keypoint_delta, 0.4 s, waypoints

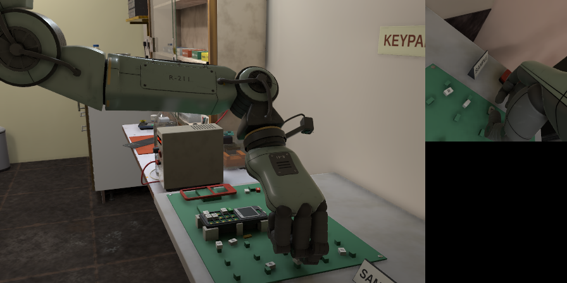R 121 322 543, 1 100 -3, 30 -3 -95, 6, tips 22 38 129, 24 75 131, 8 52 90, -13 49 79. Base. Camera 342, 0 26 97, 100 1 0

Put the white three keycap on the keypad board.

R500511500502500495499500504t500500500i500500500m500500500r500500500
